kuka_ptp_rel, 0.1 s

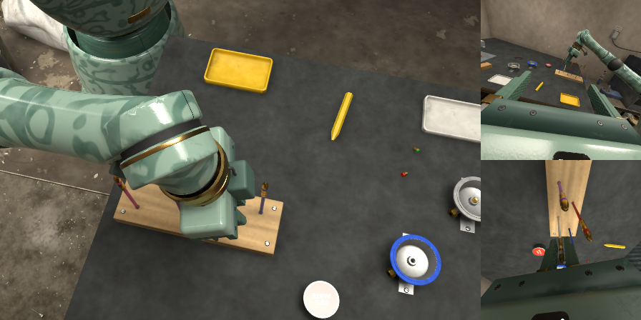R joints 123 19 -76 51 131 -115 17, 734 -147 114, 17 23 -96, -82 57 0, 14. L joints -47 72 100 141 141 -36 173, 455 259 241, 67 -74 -10, -74 -67 6, 110. Torso joints 104. Camera 861 -238 627, -32 24 -92, 60 80 0

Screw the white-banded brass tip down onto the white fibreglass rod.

R: PTP_REL {A1 0.07, A2 -3.25, A3 2.47, A4 -7.36, A5 1.89, A6 -5.21, A7 -11.59}
L: PTP_REL {A1 -0.03, A2 0.04, A3 0.07, A4 0.04, A5 -0.10, A6 0.03, A7 0.12}
